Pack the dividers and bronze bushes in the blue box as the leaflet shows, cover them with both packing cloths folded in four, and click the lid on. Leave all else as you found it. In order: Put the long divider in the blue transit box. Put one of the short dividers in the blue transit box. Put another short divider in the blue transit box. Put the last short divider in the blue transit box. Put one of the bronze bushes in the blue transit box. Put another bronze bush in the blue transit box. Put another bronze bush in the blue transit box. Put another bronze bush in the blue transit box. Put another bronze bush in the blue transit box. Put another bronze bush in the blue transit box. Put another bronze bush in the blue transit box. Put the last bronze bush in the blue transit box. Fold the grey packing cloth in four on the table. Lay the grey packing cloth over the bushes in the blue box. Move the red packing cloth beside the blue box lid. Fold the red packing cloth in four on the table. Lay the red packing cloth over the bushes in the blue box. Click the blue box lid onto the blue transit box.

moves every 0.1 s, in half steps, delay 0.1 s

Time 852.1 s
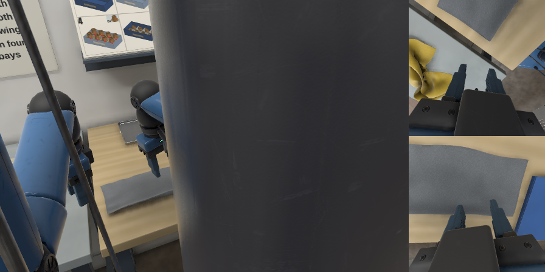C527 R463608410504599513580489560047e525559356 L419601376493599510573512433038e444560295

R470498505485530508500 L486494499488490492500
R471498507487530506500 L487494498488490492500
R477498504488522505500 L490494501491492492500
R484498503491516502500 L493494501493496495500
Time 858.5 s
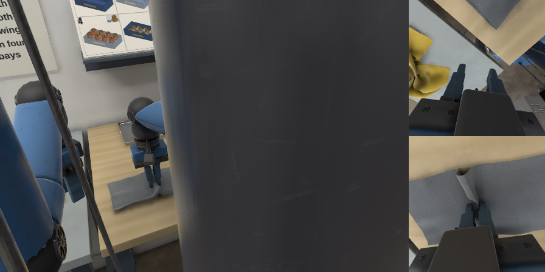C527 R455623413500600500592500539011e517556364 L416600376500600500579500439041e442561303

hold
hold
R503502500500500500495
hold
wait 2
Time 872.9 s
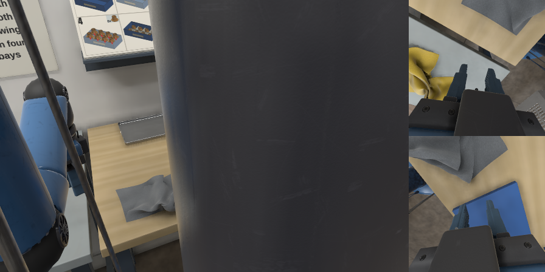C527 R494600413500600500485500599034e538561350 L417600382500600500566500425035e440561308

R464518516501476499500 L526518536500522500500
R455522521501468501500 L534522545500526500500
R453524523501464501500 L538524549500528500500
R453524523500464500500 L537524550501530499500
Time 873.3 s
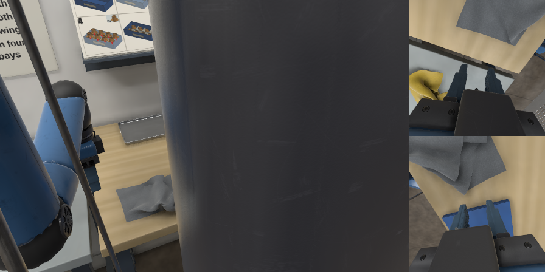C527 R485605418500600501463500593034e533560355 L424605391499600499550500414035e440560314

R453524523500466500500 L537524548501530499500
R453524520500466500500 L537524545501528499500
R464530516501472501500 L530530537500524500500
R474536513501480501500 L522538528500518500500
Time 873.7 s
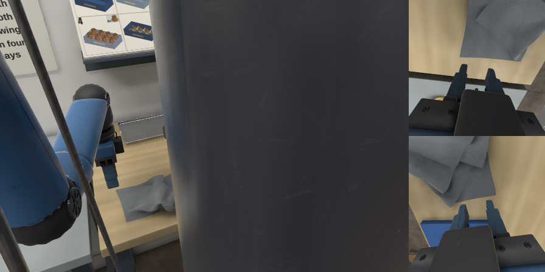C527 R475611422500600500441500581034e527558361 L432611401500600499531499405035e440559322

R484548506500488500500 L510548515
R494552502 L504552504
R500538500501500501500 L501538499
R501520499 L500518500
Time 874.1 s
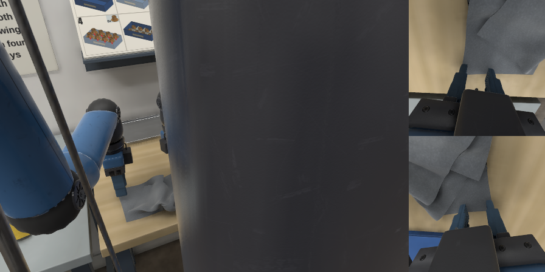C527 R473622423500600500437500577034e525558363 L433622403500600499527499404035e440559324

R501512499 L500512500
R500510500 L500510500
hold
L500502500
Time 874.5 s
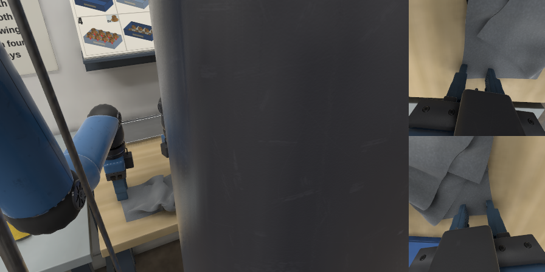C527 R473623423500600501437499578034e525558363 L433623403500600500527500404035e440558324

hold
hold
R500504500500500500494 L500502500500500500493
hold
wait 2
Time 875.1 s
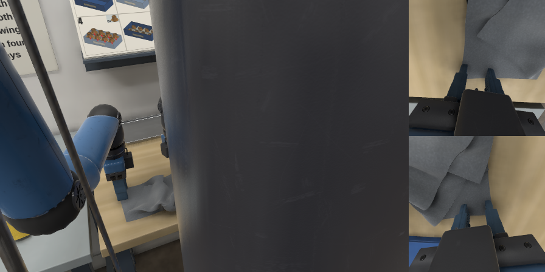C527 R473623423500600501437499578029e525558363 L433623403500600500527500404028e440559324

hold
hold
R501504499500500500495 L500502500500500500496
hold
hold
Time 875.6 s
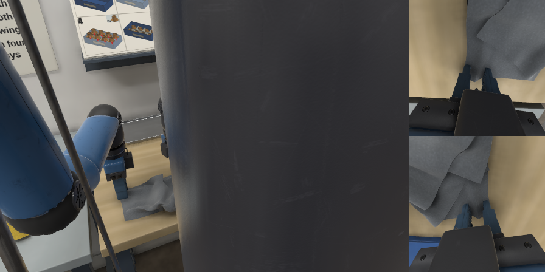C527 R473623423500600501437499578024e525558363 L433623403500600500527500404024e440559324

hold
R500504500500500500495 L500502500500500500494
hold
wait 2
R500504500500500500495 L500502500500500500495
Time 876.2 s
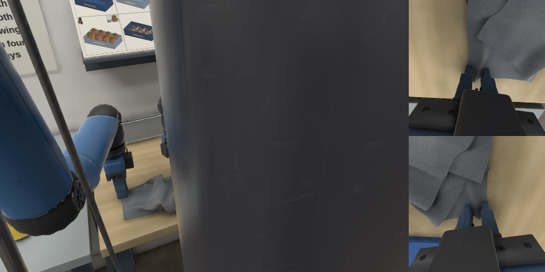C527 R473623423500600501437499578019e525558363 L433623403500600500527500404019e440559324

hold
hold
hold
R501504499500500500495 L500502500500500500496
hold
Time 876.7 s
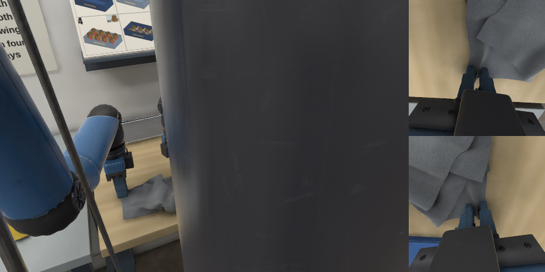C527 R473623423500600501437499577009e526558363 L433623403500600500527500404010e440559324

hold
hold
R501504499499502499497 L500502500500500500497
hold
R500504500500500500505
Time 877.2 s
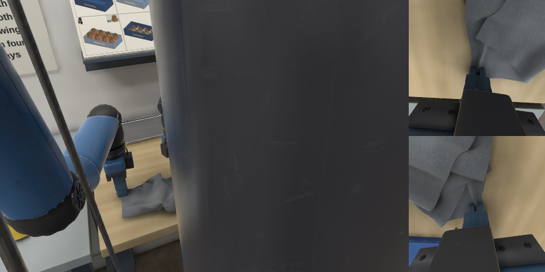C527 R473623423500600501437499578003e525558363 L433623403500600501527501404004e440559324

hold
R501504499500500500495 L500502500500500500495
hold
hold
hold
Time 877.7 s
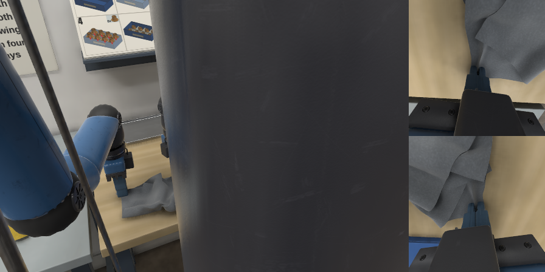C527 R473623423500600501437499578003e526558363 L433623403500600501527501404002e440559324

hold
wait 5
R501500499 L500498500
R501486499e500482500 L500484500e500482503
R500468500e499464501 L499466501e500462503
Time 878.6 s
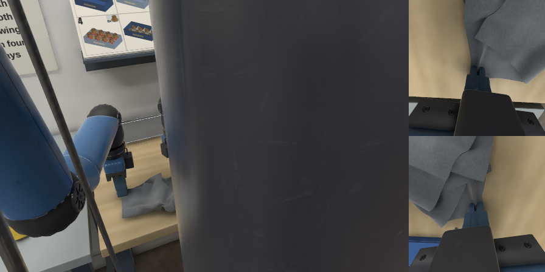C527 R473622423500600501437499578003e526556362 L433622403500600500527500404002e440557323

R500458500e499456501 L500458500e500456503
R501462499e499460501 L500462497e499460501
R501472499e500470500 L500472497e499470501
hold
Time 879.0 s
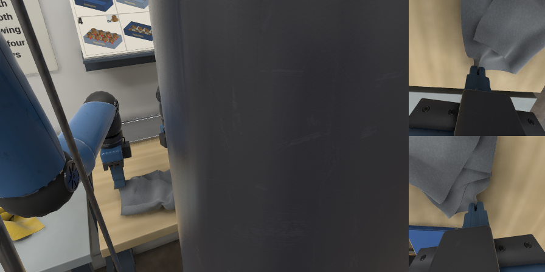C527 R473614423500600501437499578003e526548363 L433614403500600500527501404002e440549324

hold
hold
hold
hold
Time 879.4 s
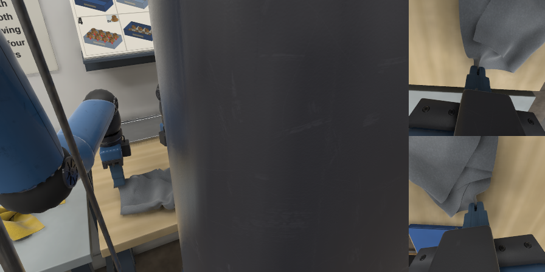C527 R473614423500600501437499578003e526548363 L433614403500600500527500404002e440549323

R503488500501504501500 L499488501501500501500
R507474502505508503500 L496474501504498502500
R513462502507512505500 L494462500508496503500
R515454502508516506500 L492452499511494504500
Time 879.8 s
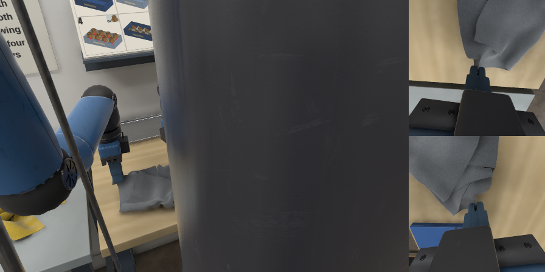C527 R475609424498600504442495581003e528548360 L432609404498600504529504404002e440549321

R515448502511518506500 L492450499511492504500
R514448504511518506500 L492448499511492504500
R515450502511518506500 L490448501511494504500
R514448504511516506500 L490450501512494505500
